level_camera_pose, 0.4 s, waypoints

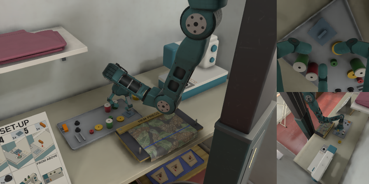R -85 718 957, 1 100 1, -47 1 -88, 45, tips 0 -31 136, 27 15 136, -27 16 137. Base. Camera 771, -1 55 83, 100 2 0
R479680489501600501453501412045t500500500i500500500m500500500 B500500500

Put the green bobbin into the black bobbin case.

R463684481500600501455501411045i499500500
